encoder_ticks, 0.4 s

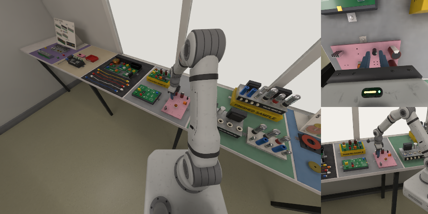R joints -6 36 105 0 39 -56, 587 51 48, 0 0 -100, 88 -48 0, 25. Torso joints 521. Base. Head 0 53. Camera -2 150 682, 60 0 -80, 0 -100 0
1985,2454,3240,2048,2496,1416,25,521,0,0,2048,2048,2650

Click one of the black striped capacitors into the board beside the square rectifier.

1985,2475,3240,2048,2476,1413,0,521,0,0,2048,2048,2650
